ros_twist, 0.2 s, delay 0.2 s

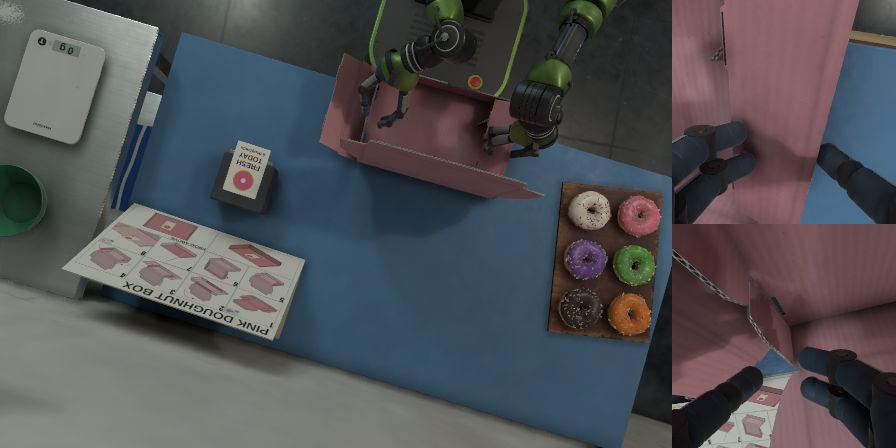R 496 -150 93, 72 -16 -68, 24 97 3, 24, tips 0 -23 145, 12 18 146, -12 18 146. L 484 143 65, 22 -23 -95, -3 97 -24, 43, tips 0 30 145, 12 -33 145, -12 -26 146. Base. Camera 793 -157 1377, -3 -1 -100, -28 96 0

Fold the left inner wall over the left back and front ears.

right_twist: {linear: {x: -0.114, y: 0.009, z: 0.019}, angular: {x: 1.01, y: 0.55, z: 0.10}}
right_gripper: {position: 0.025}
right_thumb: {thumb_x: 0.000, thumb_y: 0.000, thumb_z: 0.000}
right_index: {index_x: 0.000, index_y: 0.000, index_z: 0.000}
right_middle: {middle_x: 0.000, middle_y: 0.000, middle_z: 0.000}
left_twist: {linear: {x: 0.000, y: 0.000, z: 0.000}, angular: {x: 0.00, y: 0.00, z: 0.00}}
left_gripper: {position: 0.042}
left_thumb: {thumb_x: 0.000, thumb_y: 0.000, thumb_z: 0.000}
left_index: {index_x: 0.000, index_y: -0.005, index_z: 0.000}
left_middle: {middle_x: 0.000, middle_y: -0.006, middle_z: 0.000}
cmd_vel: {linear: {x: 0.000, y: 0.000}, angular: {z: 0.00}}
